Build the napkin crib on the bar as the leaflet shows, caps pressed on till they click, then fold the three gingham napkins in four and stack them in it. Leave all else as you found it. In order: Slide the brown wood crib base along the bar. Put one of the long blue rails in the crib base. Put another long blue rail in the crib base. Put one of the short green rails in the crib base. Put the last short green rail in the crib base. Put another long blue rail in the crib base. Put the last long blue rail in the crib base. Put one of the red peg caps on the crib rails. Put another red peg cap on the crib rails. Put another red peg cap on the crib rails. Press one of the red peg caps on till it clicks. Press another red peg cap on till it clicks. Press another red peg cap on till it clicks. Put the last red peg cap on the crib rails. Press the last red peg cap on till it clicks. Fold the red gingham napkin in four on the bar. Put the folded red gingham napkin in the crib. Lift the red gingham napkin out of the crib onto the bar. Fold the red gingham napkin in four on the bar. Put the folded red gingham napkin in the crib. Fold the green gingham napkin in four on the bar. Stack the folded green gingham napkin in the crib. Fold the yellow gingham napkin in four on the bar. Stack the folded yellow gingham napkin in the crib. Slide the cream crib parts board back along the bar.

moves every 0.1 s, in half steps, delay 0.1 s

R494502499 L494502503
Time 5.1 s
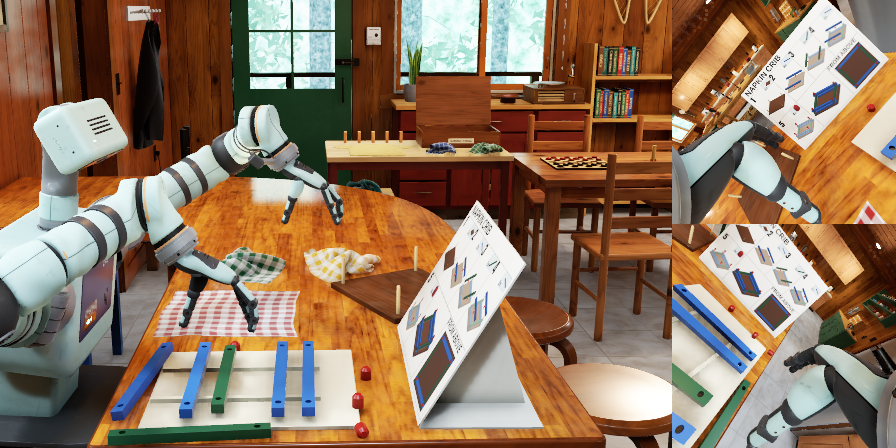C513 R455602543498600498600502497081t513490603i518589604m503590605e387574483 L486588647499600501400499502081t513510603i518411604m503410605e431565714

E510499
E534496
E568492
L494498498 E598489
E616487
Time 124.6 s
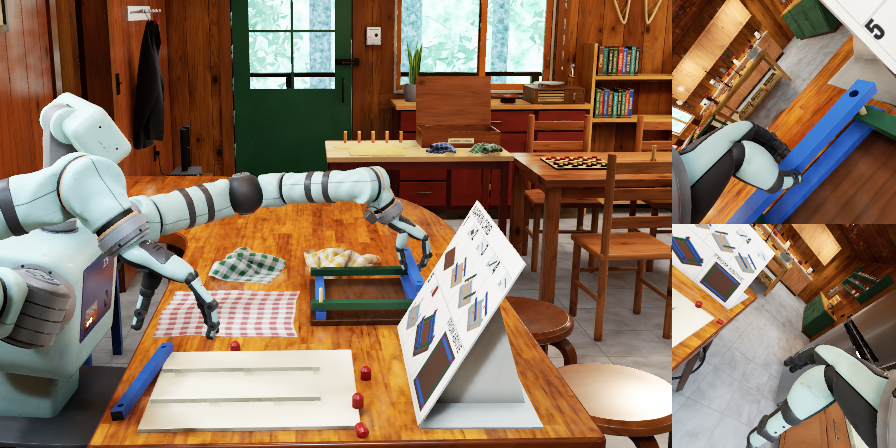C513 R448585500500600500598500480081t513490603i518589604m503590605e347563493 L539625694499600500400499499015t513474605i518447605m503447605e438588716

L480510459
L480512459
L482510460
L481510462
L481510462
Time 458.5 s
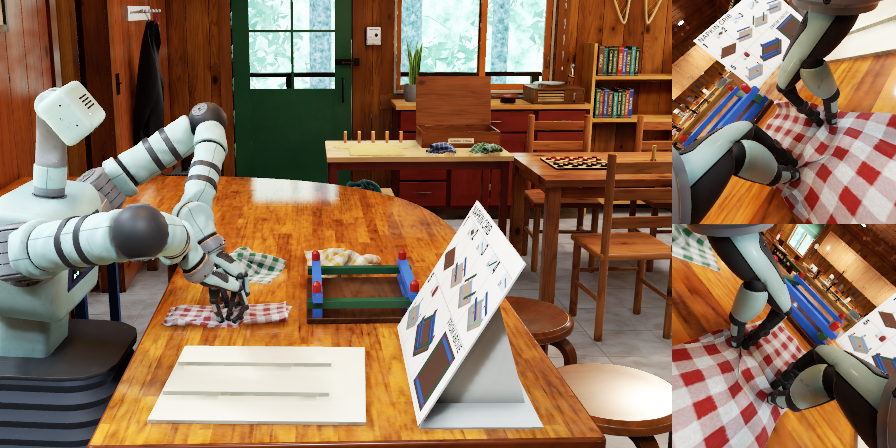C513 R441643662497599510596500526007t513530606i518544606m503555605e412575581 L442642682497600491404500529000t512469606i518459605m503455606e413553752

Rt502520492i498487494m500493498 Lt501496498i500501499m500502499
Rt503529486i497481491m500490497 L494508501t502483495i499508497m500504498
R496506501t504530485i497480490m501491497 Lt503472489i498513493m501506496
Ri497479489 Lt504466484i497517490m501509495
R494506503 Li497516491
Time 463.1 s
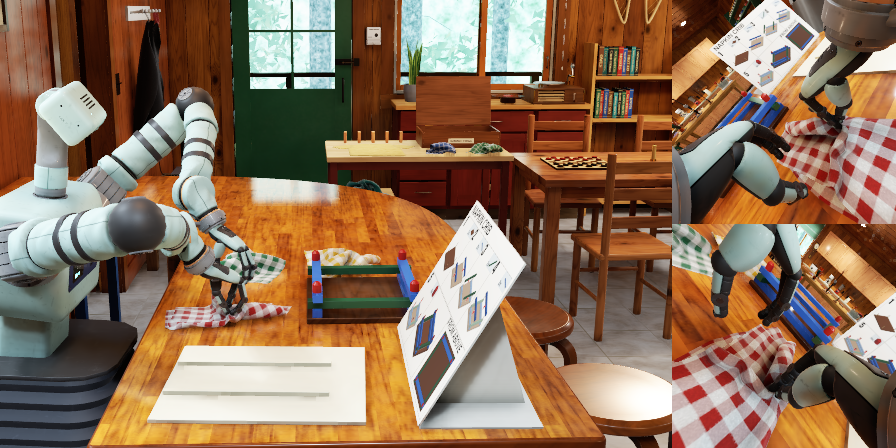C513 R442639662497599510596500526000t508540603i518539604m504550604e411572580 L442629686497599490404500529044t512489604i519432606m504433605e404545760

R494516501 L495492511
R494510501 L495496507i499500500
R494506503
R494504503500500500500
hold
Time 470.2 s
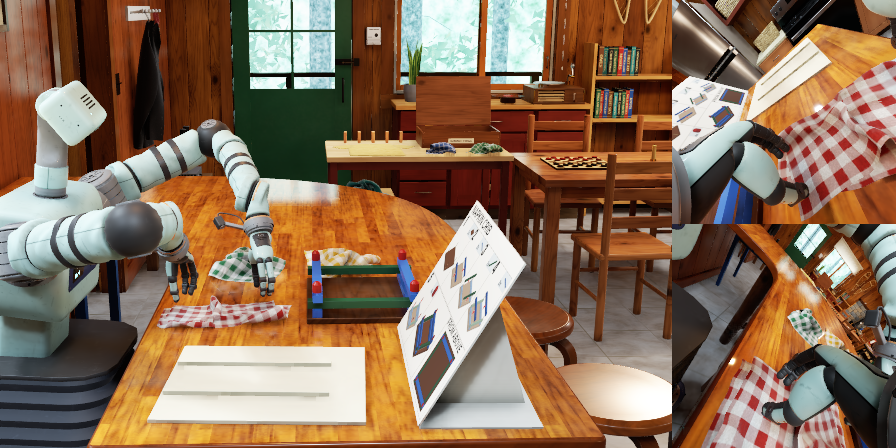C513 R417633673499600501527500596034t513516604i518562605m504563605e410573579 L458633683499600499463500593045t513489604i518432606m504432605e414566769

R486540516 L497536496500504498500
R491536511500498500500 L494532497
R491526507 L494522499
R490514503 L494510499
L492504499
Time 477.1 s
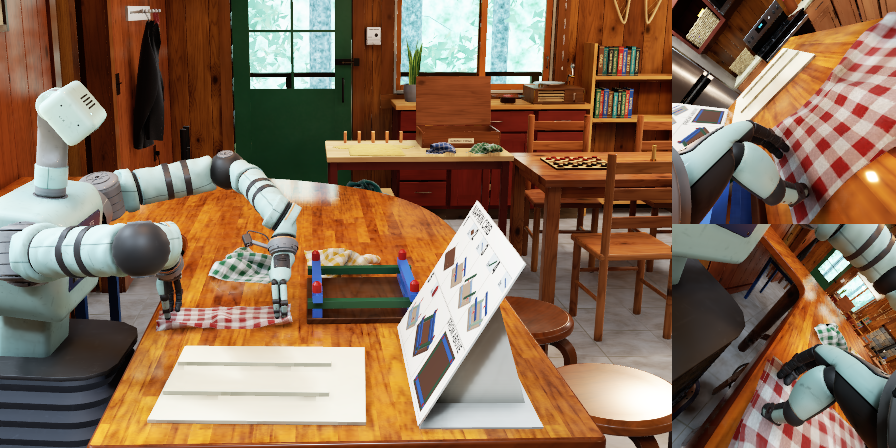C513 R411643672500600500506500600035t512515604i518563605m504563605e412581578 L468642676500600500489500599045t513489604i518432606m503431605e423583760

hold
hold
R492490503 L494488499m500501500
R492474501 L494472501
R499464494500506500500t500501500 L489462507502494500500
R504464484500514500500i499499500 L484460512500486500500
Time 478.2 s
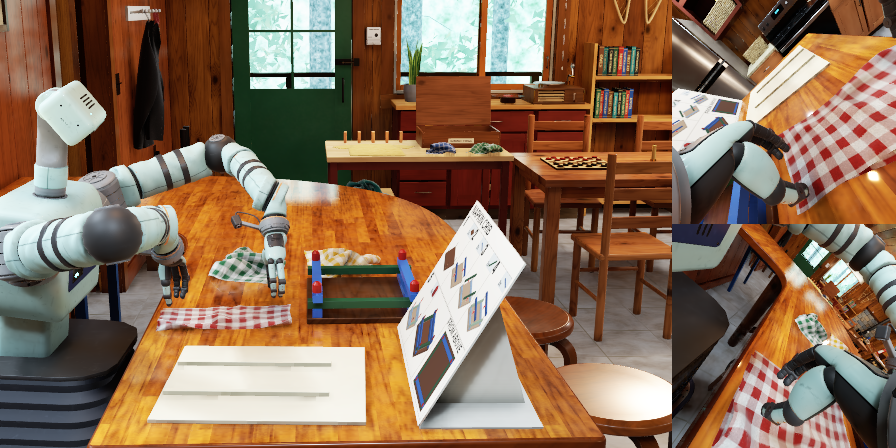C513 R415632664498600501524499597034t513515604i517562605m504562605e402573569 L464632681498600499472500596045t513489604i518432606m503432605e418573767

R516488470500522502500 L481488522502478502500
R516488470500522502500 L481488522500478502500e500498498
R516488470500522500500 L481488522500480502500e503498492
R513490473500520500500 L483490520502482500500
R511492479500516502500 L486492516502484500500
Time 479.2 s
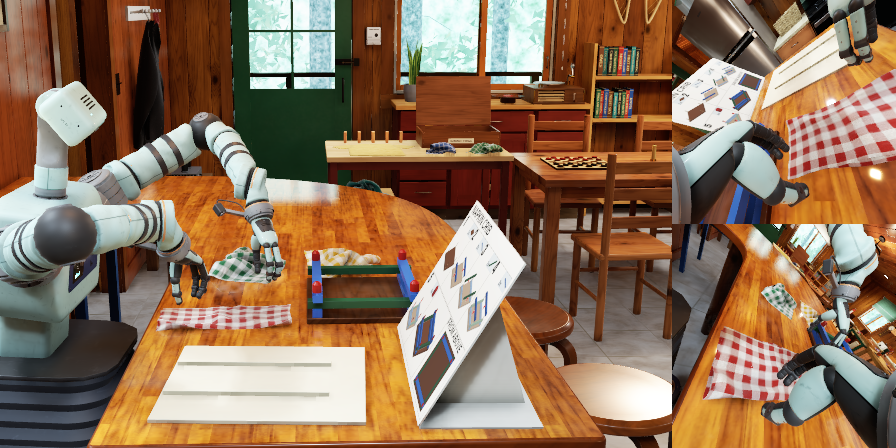C513 R424627650496600502552500585034t513515604i517562605m504562605e388571559 L459627690496600497445500584045t513489604i518432606m503432605e409562773

hold
hold
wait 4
R493500505
hold
hold
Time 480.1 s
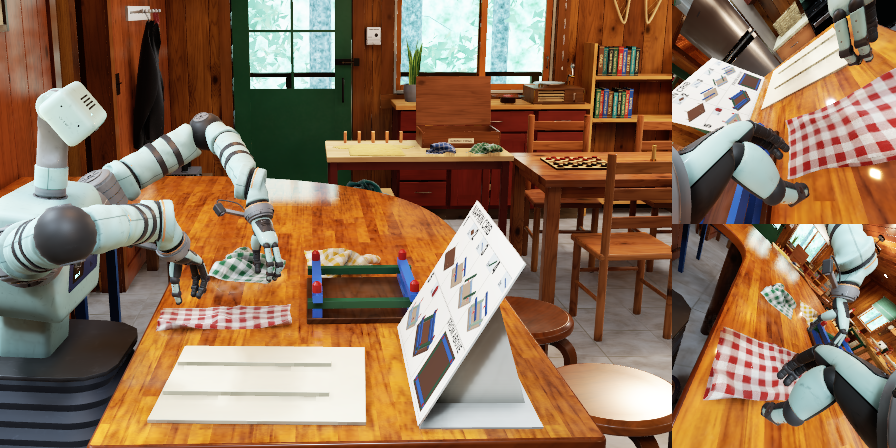C513 R424627650496600503552500585034t513515604i517562605m504562605e388571559 L459627690496600497445500584045t513489604i518432606m503432605e409562773

hold
R499502506500504500500t500494500i500506500m500506500 L488502497500494500500t500505501i500495500m501495500
R503504508500508500500t500490500i500511500m500511500 L485504494500488500500m501494500
R507506509500514500500t500490500 L479506493500484500500t500505500
R509506511502518500500 L475508491500480500500m500498500
R509506511502518500500 L475508489500478500500
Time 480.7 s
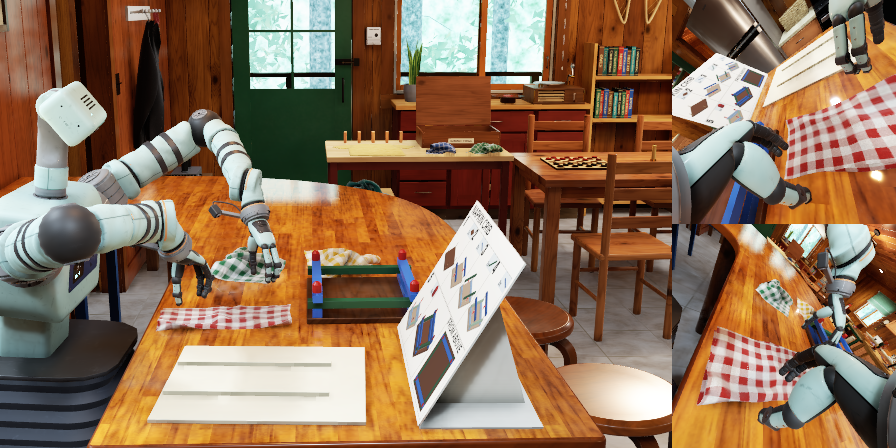C513 R426628651496600503557500582051t513508605i517571605m504571605e390571560 L457628689495600497439500579054t513494605i518427606m504427606e408559772

R509508511500518500500e535504523 L475508489500478500500
R511508511500518502500 L473508491500478500500
R511506511502518502500 L473508491500478502500
R510506513502520500500 L473510491500478502500
R511508511500520500500 L473510491500478502500
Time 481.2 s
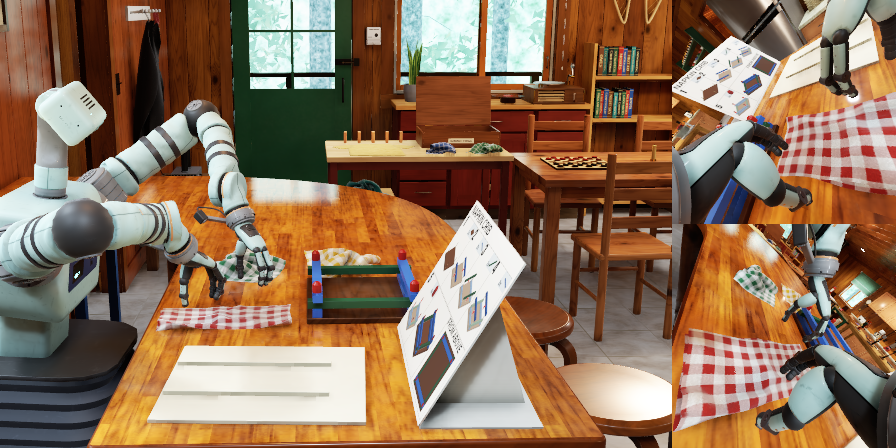C513 R430629654495600505571500571056t513505604i517573605m504573605e394569564 L452629686495600495424500565056t513495604i518427606m504427605e407553767

R509508511500518500500 L473510491500478502500e523506465
R509506511502518500500 L473508489498478500500e521504462
R509506511502518500500 L475508489498478500500
R511506511500518500500 L475508491500478502500
R511506511500518500500 L475508491500478502500
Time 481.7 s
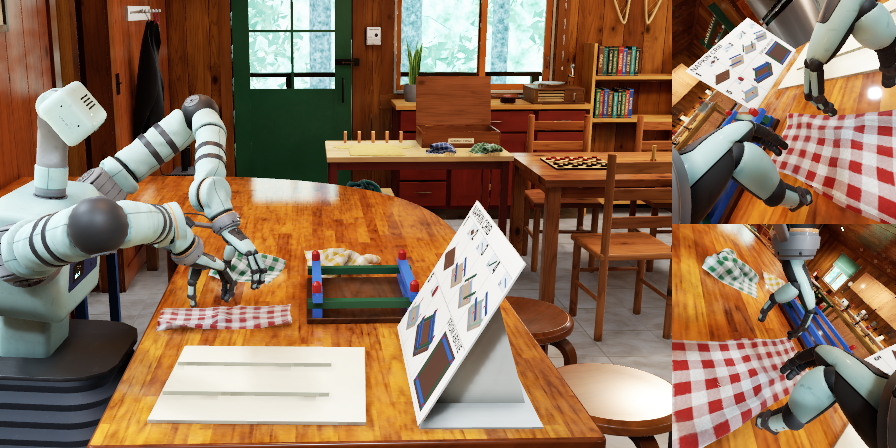C513 R435631656496600507582499557056t513505604i517573605m504573605e399569568 L447630683496600493412500548056t513495604i518427606m504427605e407549761

R511508511502518502500 L475508489500478500500
R509508511502518502500 L475508489498478500500
R509508511500518500500 L473510489498480502500
R509518511500518500500 L475516491500480502500
R507528511500514500500 L477522491500480502500
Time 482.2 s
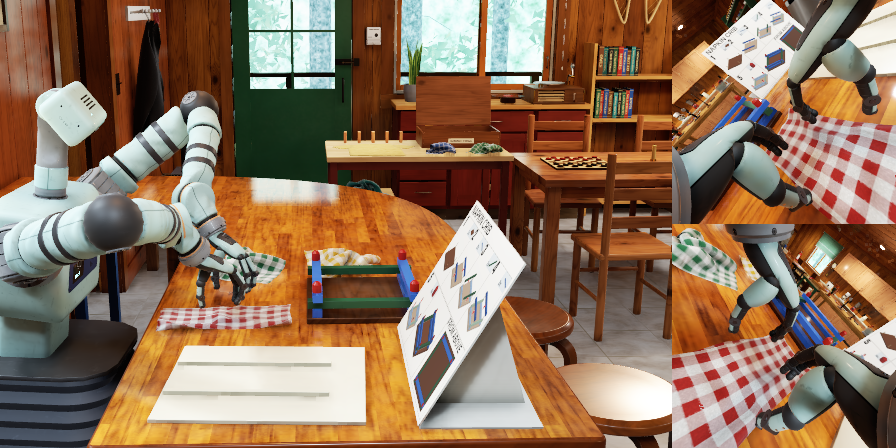C513 R439632658496600509591500542056t513505604i517573605m504573605e404569573 L442632680497600491404500529056t513495604i518427606m504427605e408546753

R501534506500508500500 L483534494
R496536503 L488540497500496500500
R494530503 L492534499
R493520505 L494524499
R493512505 L492514499
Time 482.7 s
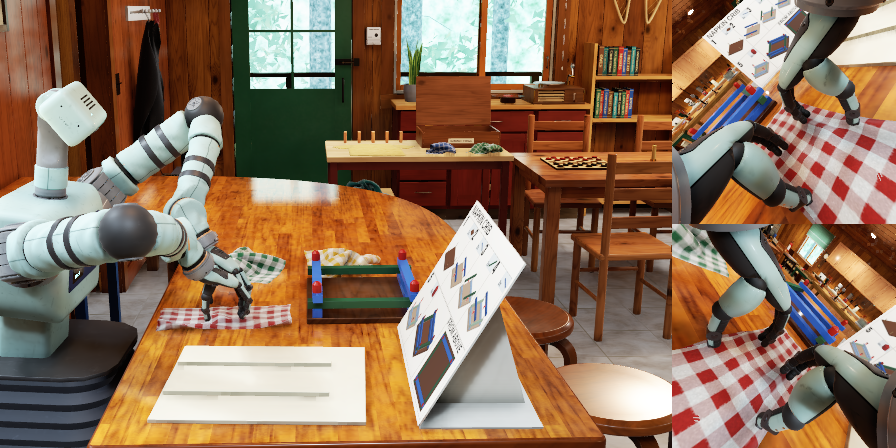C513 R441640659497599510594500535056t513505604i517573605m504573605e408574576 L439640679498600491402500520056t513495604i518427606m504427605e412549747

R494504503
hold
L494502499
R494502503
hold
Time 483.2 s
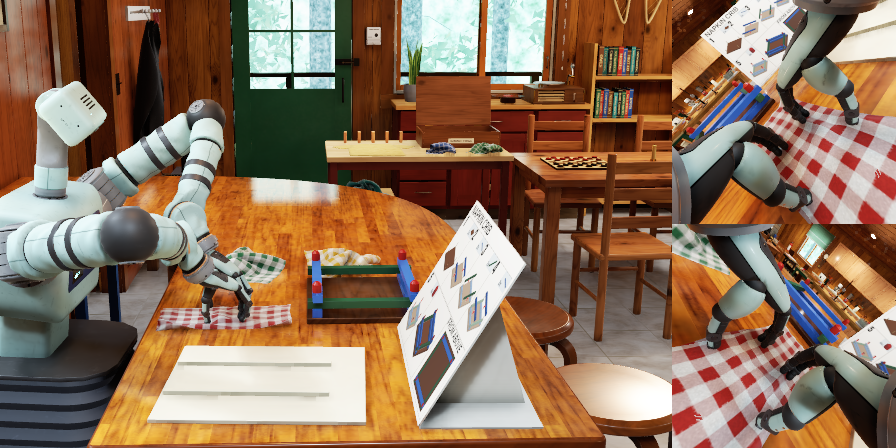C513 R441642659497599510594500535056t513505604i517573605m504573605e408575576 L439641679498600491402500520056t513495604i518427606m504427605e413550746

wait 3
L492504501
hold
L492502499
hold
hold
R494504503 L494506499
R494510503 L494510499
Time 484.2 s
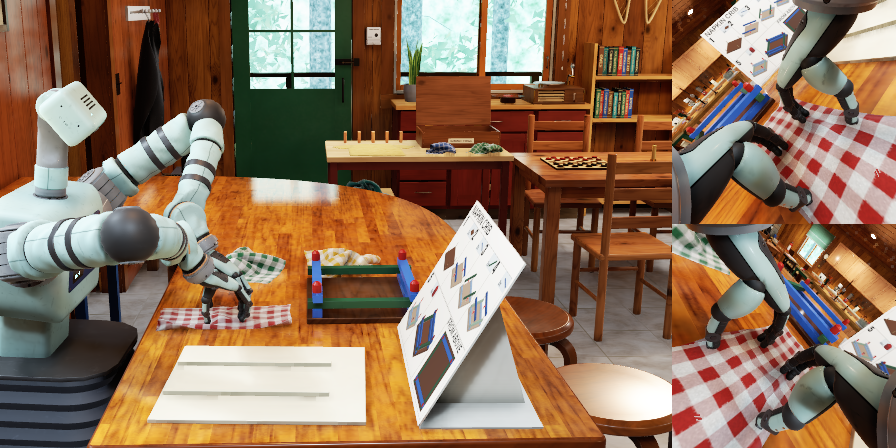C513 R441642659497599510594500535056t513505604i517573605m504573605e408575576 L439641679498600490402500520056t513495604i518427606m504427605e413550746

R494514503 L494510499
R494512503 L494508499
R494510503 L492508499
Rm500501501
L494508499
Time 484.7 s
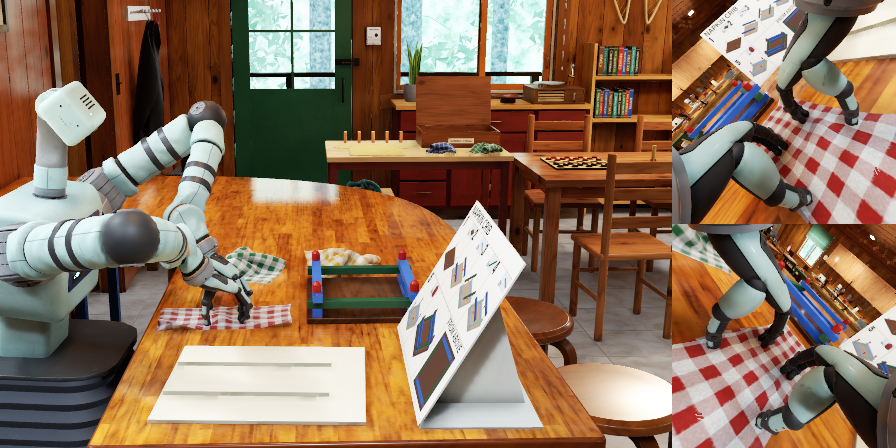C513 R441643660497600510593499535056t513505604i517573605m504573604e409576576 L439643679498600491402500520056t513495604i518427606m504426605e414551746

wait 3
Rt500506500i500495500m500495501 Lt500494500i500504500m500505500
hold
Ri500495500 L494508499t500494500i500504500
Rt500505500i500495500m500495500 Lt500495500i500504500m500505501
Rt500505500i500495500 Lt500495500i500504500
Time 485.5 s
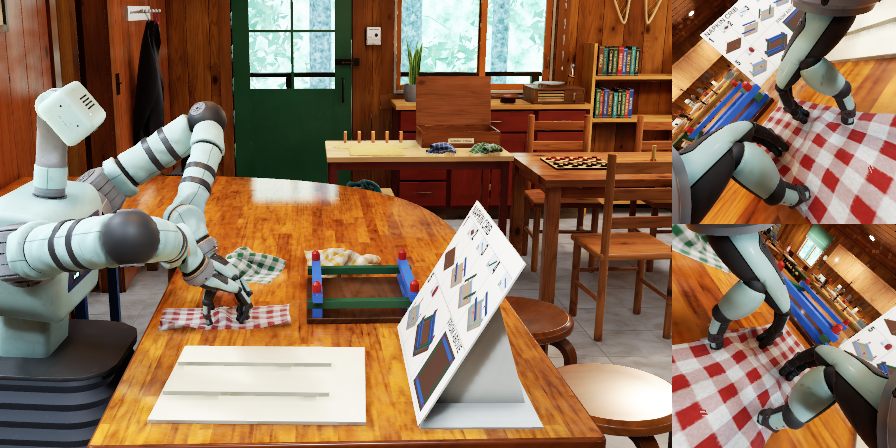C513 R441643660498600510593499535049t513508604i517569605m504571605e409576576 L439643679498600491402500520049t513491604i518431606m504429605e414551746

Ri500495500m500495500 Li500505500m500505501
Rt500505500i500495500m500496501 Lt500496500i500505500m500505500
R494508503i500495500m500496501 Lt500496500i500506500m500505500
Rt500505500i500495500m500496501 Lt500496500i500506500m500505500
Rt500504500i500495500m500496500 Lt500496500i500506500
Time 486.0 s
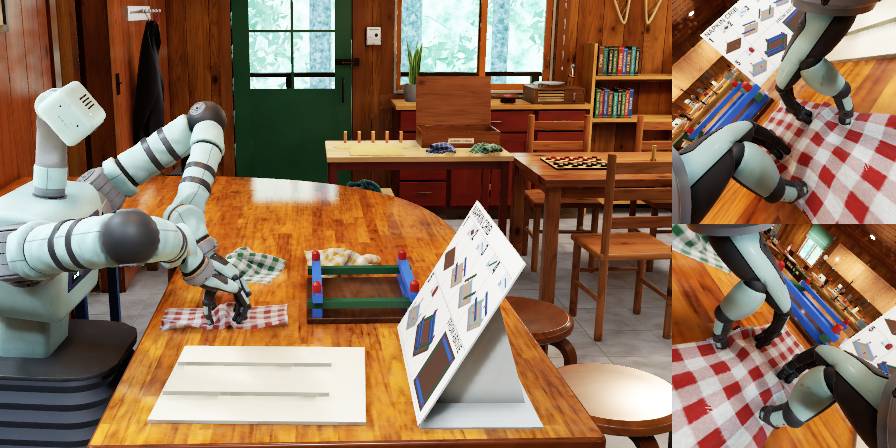C513 R441643660497600510593499535039t513512604i517561605m504566605e409576576 L439643679498600491402500520038t513487604i517438606m504434605e414552746

Rt500504500i500495500m500496500 Lt500496500i500506500m500504501
Rt500504500i500495500m500496500 Lt500496500i500506500m500504501
Rt500505500i501495500m500496501 Lt500496500i500507500m500504501
Ri500495500m500496501 Lt500495500i500507499m500504500
Rt500505500i500494500m500496501 Lt500495500i500507499m500504500
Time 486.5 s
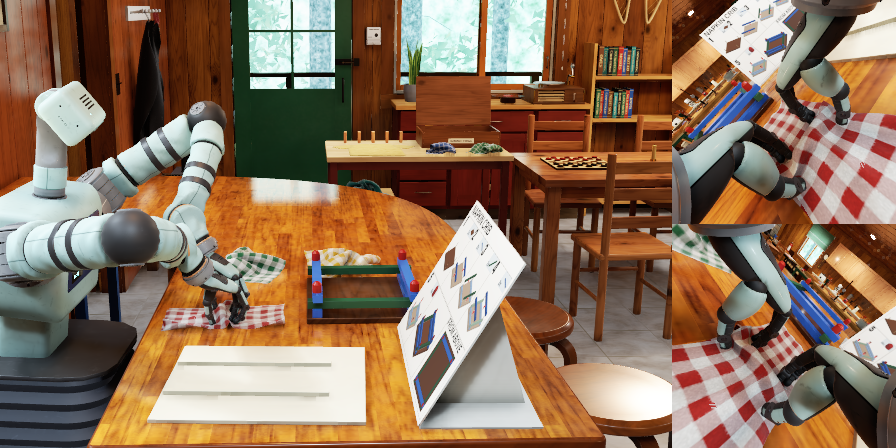C513 R441643660497600510593499536029t513516605i517554605m504561605e409576576 L439643679498600491402500520027t513483605i518446606m504440605e414551746

Rt500505500i500494500m499496501 Lt500495500i500507500m500504501
R494510501t500505500i500494500m499496501 Lt500495500m500504501
Rt500506500i500493500m499495501 Lt500494500i500507500m499504501
Rt500506500i500493499m500495500 Lt500494500i500508498m499505500
Rt500506500i500491498m500501500 Lt500494500i500508498m499500500
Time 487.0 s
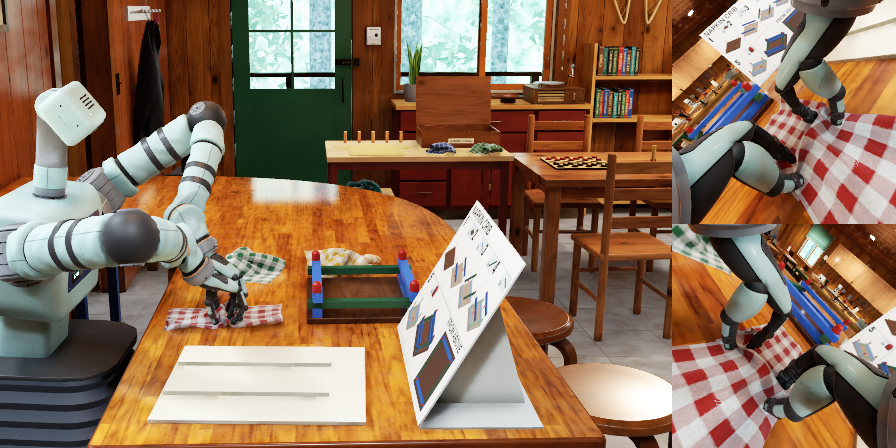C513 R441643660497599510593499536017t513522605i518548606m504556605e409576576 L439643679498600490402500520016t513477605i518453606m504445605e414551746

R492508499t500506500m500502500 Lt500494500i500506498
Rt500507499i500494498 Lt500493499
R496508501t499507500i499497499 Lt500493499
Rt499507499 Lt500497499i499500500
R496510501t500508498i499494498m500499500 Lt501487496i499507497m500503499
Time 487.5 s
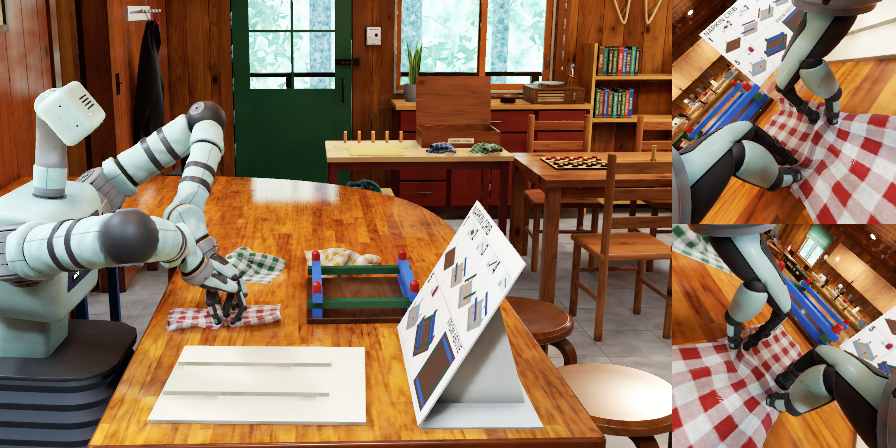C513 R441643660497599510593499536009t513527605i519543606m504555605e409576576 L439643679498600490402500520007t513472605i518459605m503445605e414551746

R496510501t501519493i498485494m500494499 Lt502478491i498514494m500507498
Rt503527487i497479490m500490497 Lt503472486i497519490m500509497
R496508501t503528486i497479489m500491497
Rt503528486i496479489m500493497 Lt503473487i497520490m501506498
hold
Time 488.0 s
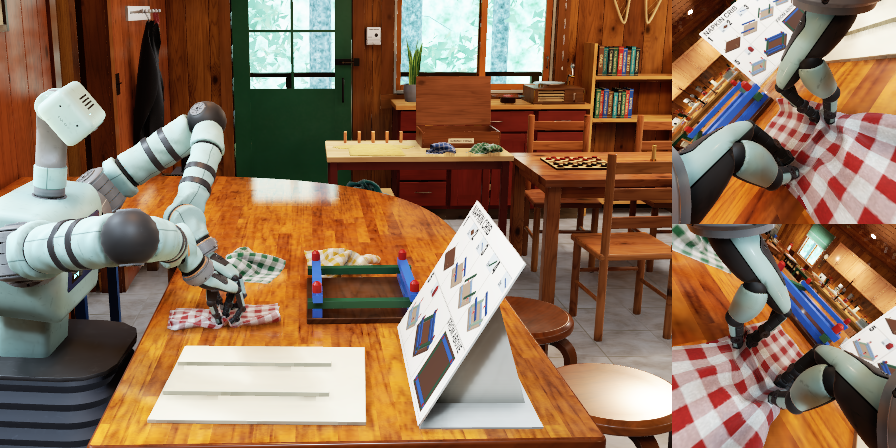C513 R441643660497599510593500536002t513530605i518541605m504550604e409576576 L439643679498600490402500520002t513468604i518458605m503449604e414552746

R496510501t503529486 Lm500506498
L494508499t503472486i497520489m500506497
hold
Rm500494498
Li497521489
Lm500506498
L496510501
Rt504530486
L496508501
hold
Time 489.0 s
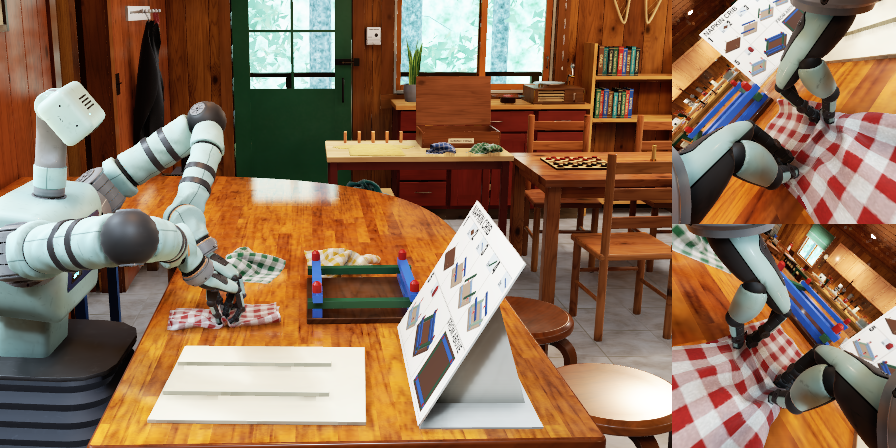C513 R441643660497599510593499536002t513531605i519541605m504549604e409576576 L439643679498600490402500520001t513467604i518458606m504450604e414552746

hold
hold
R496508501
hold
R496510503
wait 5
R496496501 L496496501
R496480501500502502500 L496480501
R496462503 L496462501498498500500
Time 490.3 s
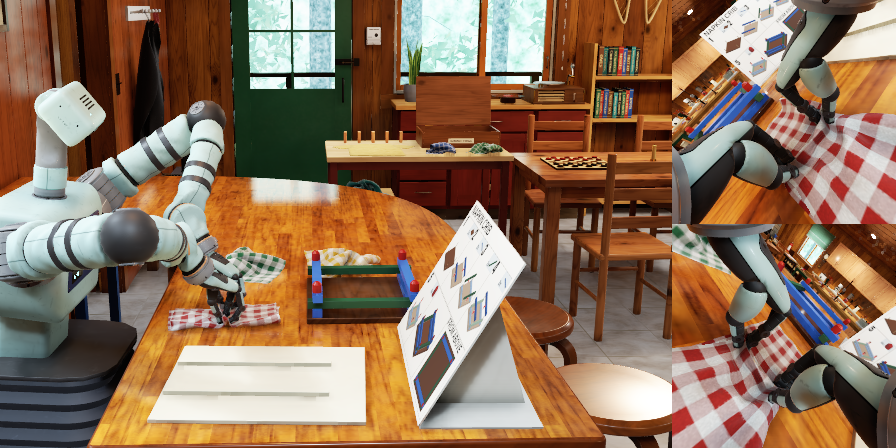C513 R441642659496599510594500535001t513531605i519542605m504548604e409575576 L439642679498600490402500520000t513467604i518457606m504452604e413551746

R493448505 L494448501
R495442507 L495444505
R501442510 L499444508
R506444513 L505446509
R508446513 L509446509
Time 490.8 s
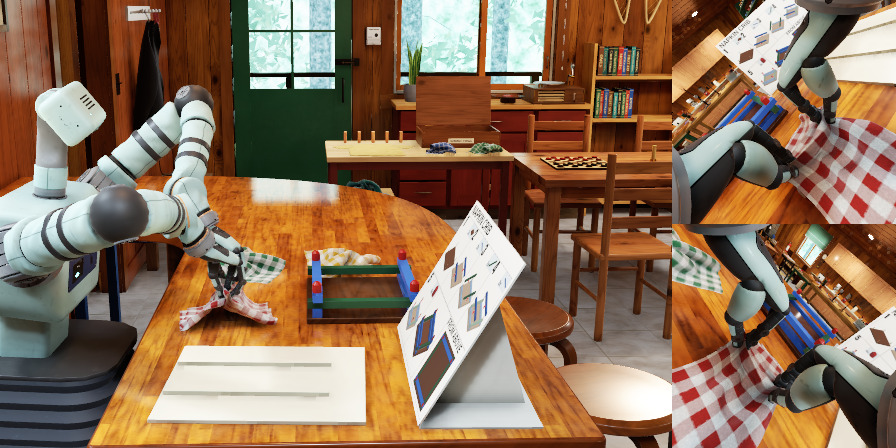C513 R442627661496599510594500535001t513531605i519542605m504548604e405566576 L440627680498599489402500520000t513467604i518457606m503452604e405543752

R510448513 L511450511
R514450518500502498500 L514452516
R521462527501502496500 L521464525502500496500
R528476534499502496500 L530476532501502494500
R533484538499502494500 L536486537501502494500
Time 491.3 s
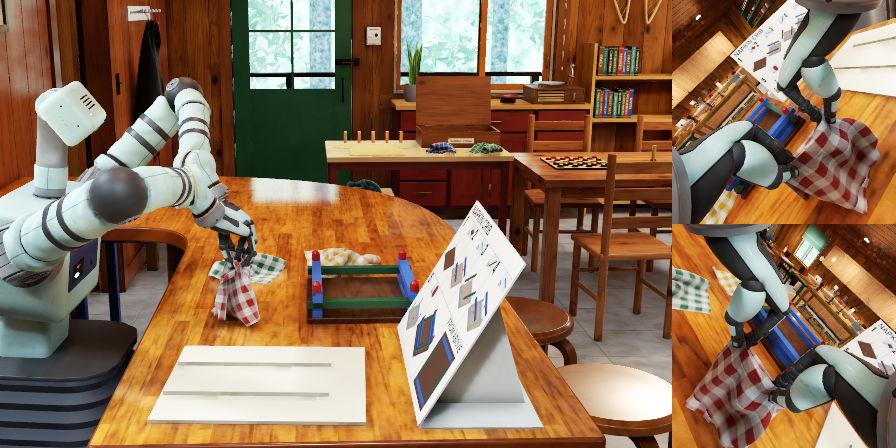C513 R448614666498599510594499534001t513532605i519542605m504548604e404560580 L446614685500599490402502520000t513467604i518457606m503452604e398539760

R537488541501502492500 L537488539501502494500
R537488541501502492500 L537488539501502492500
R533488538501502492500 L536490537501500492500
R528490534501502494500 L530490530501500494500
R523492527501502494500 L523490525501502496500
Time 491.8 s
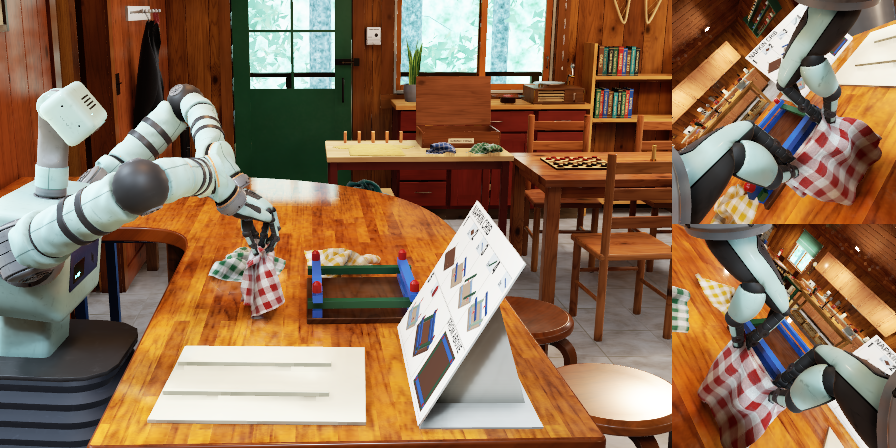C513 R459610676504599510594493532001t513532605i519542605m504548604e410558591 L458610696505599490403507522000t513467604i518457606m503452604e397544770

R516496520 L516494518501502496500
R508498513501500496500 L509496511
R501500506
L496500499
Lm500505498
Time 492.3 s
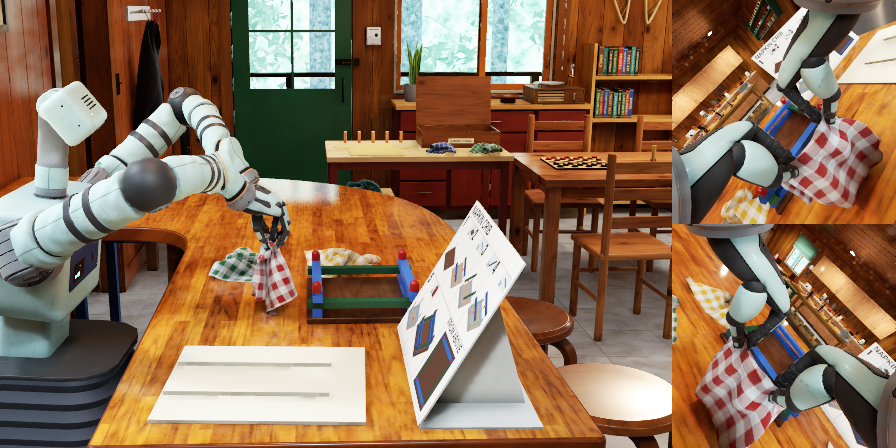C513 R463609680507599510594490532001t513532605i519542605m504548604e412559596 L462609700507599490403509523000t513467604i518457606m503452604e396546774

R494500499
hold
hold
hold
hold
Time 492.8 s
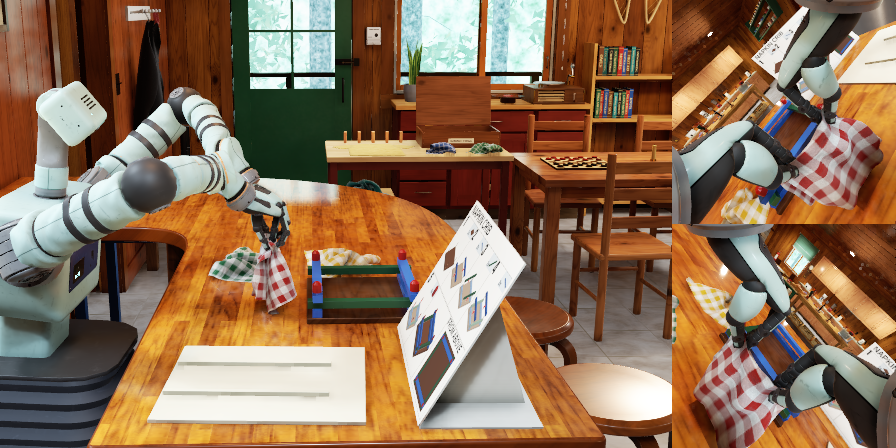C513 R463609680507599510594490532001t513532605i519542605m504548604e412559596 L463609700507599490403510523000t513467604i518457606m503452604e396546774

hold
hold
hold
hold
R502502502 L502502500500500498500e533512476
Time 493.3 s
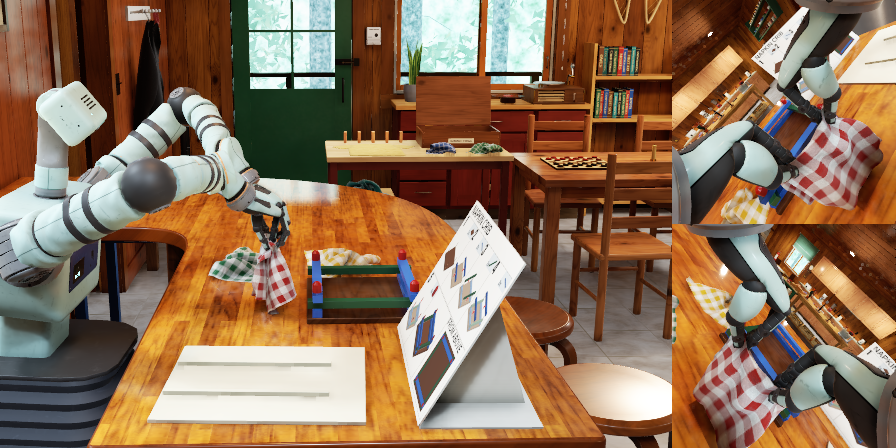C513 R463609680507599510594490532001t513532605i519542605m504548604e412559596 L463609700507599490403509523000t513467604i518457606m503452604e396546774

R512502503500502498500 L510504501501500496500e536514474
R520502504501502496500 L520504503502500496500e541522477
R526504505501500494500 L526506505502500496500
R530504506501500494500 L528504505501500494500
R527504507501500494500 L528504505501500494500
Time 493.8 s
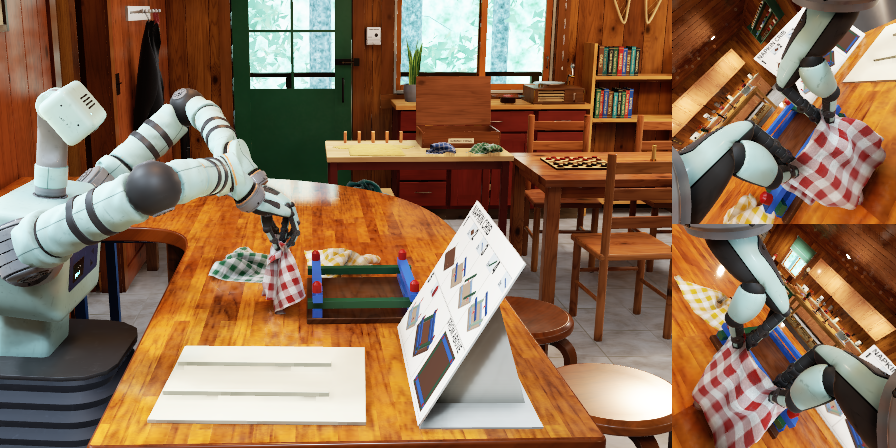C513 R470610681510599510594487531001t513532605i519542605m504548604e414560597 L469610701511599491404512523000t513467604i518457606m503452604e398547773

R525504507501500494500 L528504505501500494500
R526504505501500494500 L528504504501500494500
R528504505501500494500 L526506503501500494500
R528506505501500494500 L526508503501500494500
R526508503501500494500 L526510503501500494500
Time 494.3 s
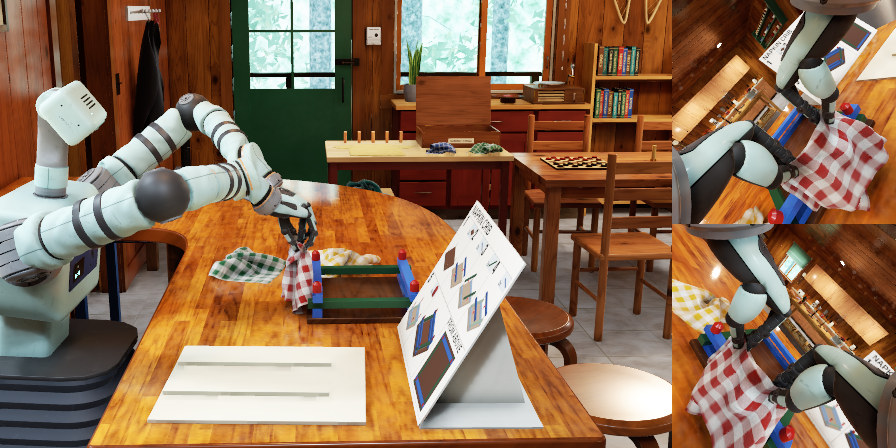C513 R479611683515598511593482531001t513532605i519542605m504548604e416564601 L478611702516598491404518524000t513467604i518457606m503452604e401550772

R524510501499500494500 L526512501501500494500
R524512501499500494500 L524516501501500494500
R524514501501500494500 L524516501501500494500
R524516501501500494500 L524516501501500494500
R524518501501500494500 L524518501501500494500
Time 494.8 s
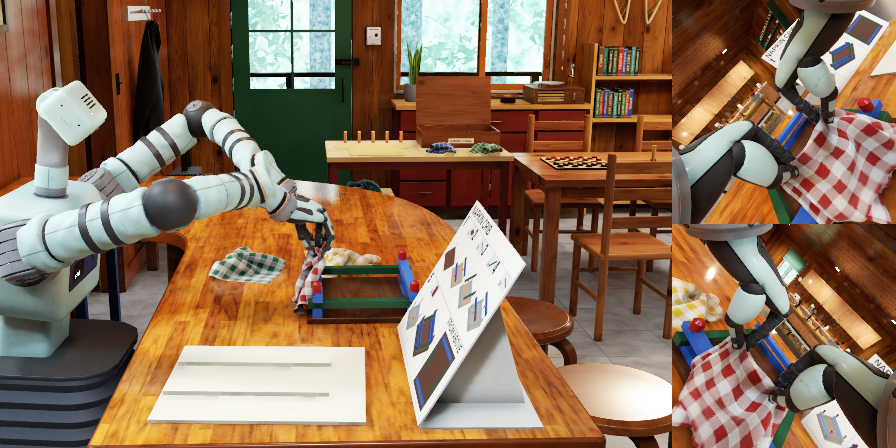C513 R488614683520597511592478531001t513532605i519542605m504548604e419569603 L488614703521597491406523524000t513467604i518457606m503452604e406554771

R522520501501500494500 L522522499501500494500
R520520501501500494500 L520524499501500494500
R518522500501500494500e520544537 L520522501501498494500
R518522500 L518524500501498496500
R518522500499500496500 L518526500501500496500e543540459
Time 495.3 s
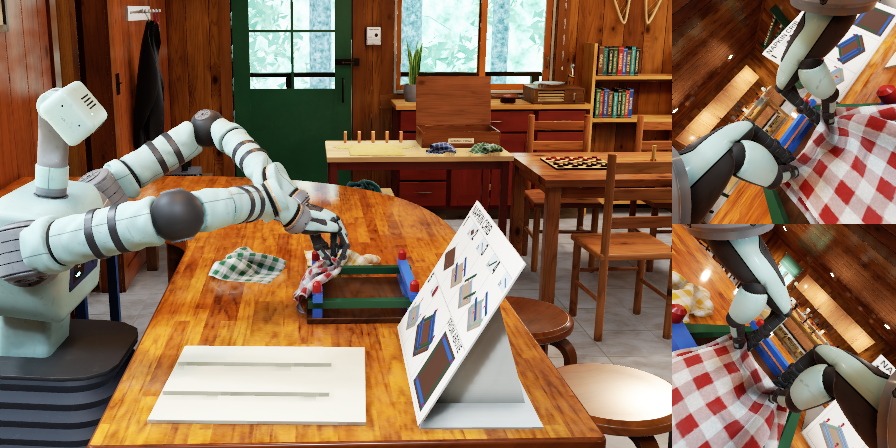C513 R497619684525596511591473531001t513532605i519542605m504548604e421574606 L496619703526596492407528524000t513467604i518457606m503453604e410559769

R516524502499500494500 L518526502501500496500e543542459
R512526503 L518526502501500496500e541544461
R512526503500498498500 L520528501501500496500e542546457
R511524505500498498500 L520526501
R507526507500496498500 L518524500500498498500
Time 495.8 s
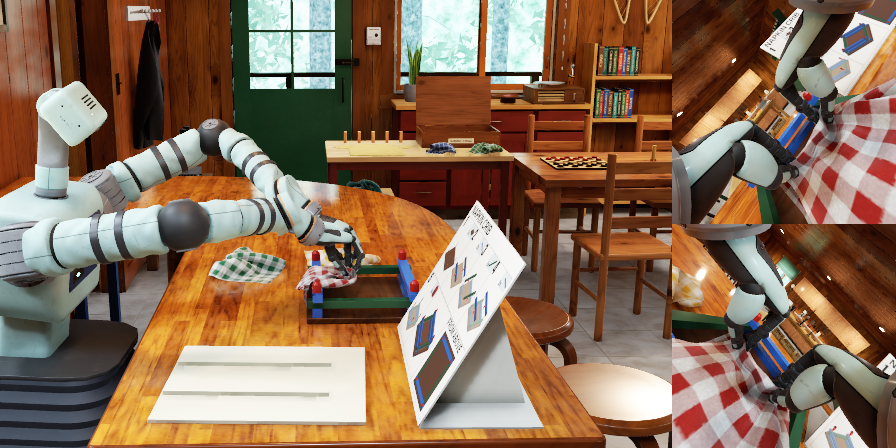C513 R505625684529595511590469530001t513532605i519542606m504548604e423579609 L504625703530595491408531524000t513467604i518457606m503453604e414564766

R505526509500496498500 L518524502
R500526512 L516526502500500498500
R498526514500496500500 L516526502
R496526518502496500500 L514528500
R494528517504496502500 L512530498502500500500
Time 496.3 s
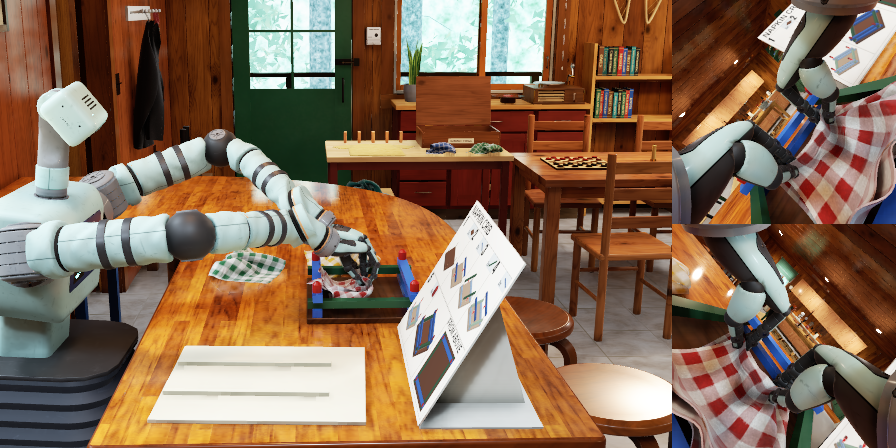C513 R513630684531594511589467530001t513532605i519542606m504548604e425585614 L512630704532594491409533524000t513467604i518457606m503452604e418570763

R489528521506496503500 L510530497
R483522522508496503500 L504530497502500500500
R477520523 L497526496
R469518524507498505500 L490524497
R463514526 L484522496500500502500
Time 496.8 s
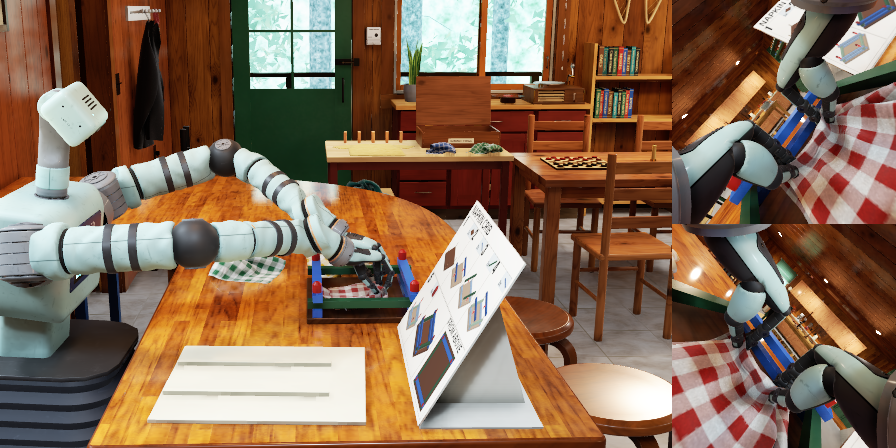C513 R521634684533594511589466531001t513532605i519542606m504548604e426590619 L520634704534594492409535524000t513467604i518457606m503452604e422575759

L478518495498500504500
hold
L472516495
hold
hold
R450506528
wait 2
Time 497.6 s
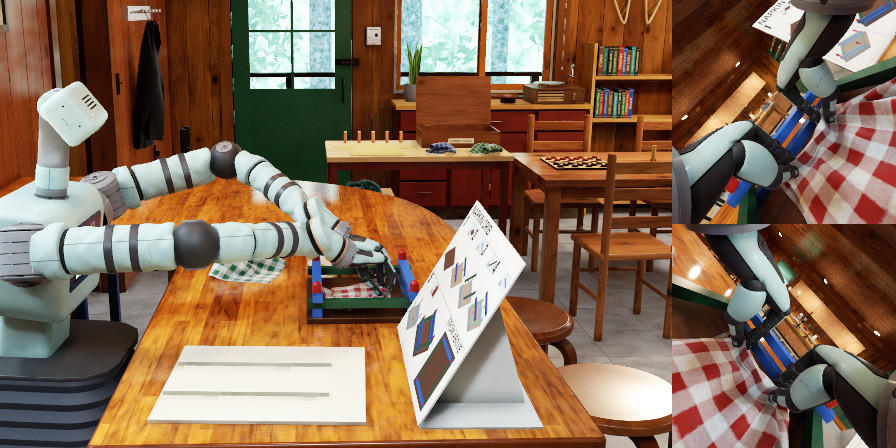C513 R522635684533594510589465531000t513532605i519542606m504548604e426591621 L521635704535593492410536525000t513467604i518457606m503452604e422576758

R444494527 L466502496
R436480526509496509500 L458486495499498508500
R430466525 L452470494
R427456523507496511500 L448460493497498510500
R425450523505496511500 L446454493497498510500e506484470
